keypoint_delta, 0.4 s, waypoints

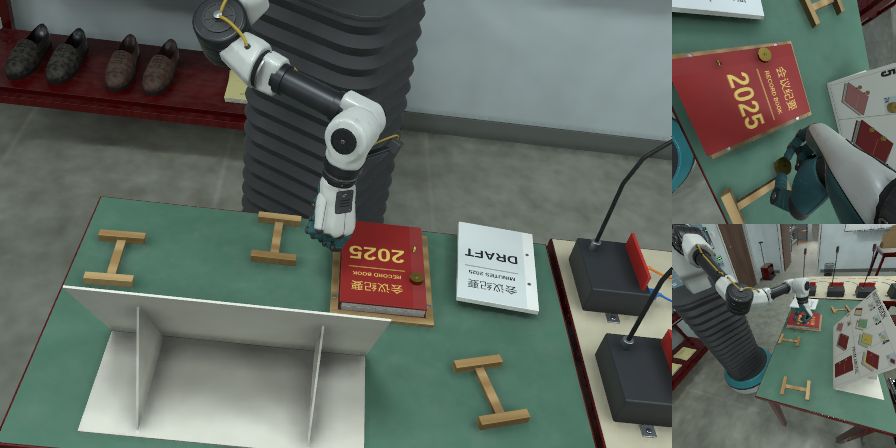R 66 906 1014, -41 80 43, 32 57 -75, 10, tips 17 29 107, 18 64 108, 7 44 64, -10 42 58, -22 41 52. Base. Camera 991, 7 66 75, 99 -11 0

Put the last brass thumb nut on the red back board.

R547498519473500469481490499t500502499i500495498m500500500r500500500l500500500
